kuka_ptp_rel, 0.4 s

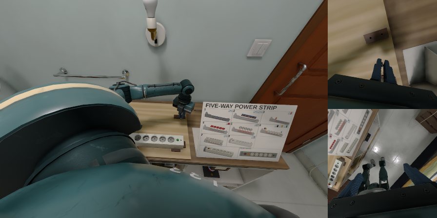R joints 134 48 -104 111 -57 98 -118, 367 -196 437, 0 0 -100, 0 -100 0, 110. L joints 47 52 -55 93 65 -90 47, 468 315 97, 1 0 -100, 24 -97 0, 8. Torso joints 449. Base. Head 47 45. Camera 85 60 600, 48 52 -70, 73 -68 0

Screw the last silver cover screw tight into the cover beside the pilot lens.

L: PTP_REL {A1 -4.75, A2 2.14, A3 -1.33, A4 18.07, A5 -2.21, A6 -1.81, A7 9.32}
L: GRIP(0.0)
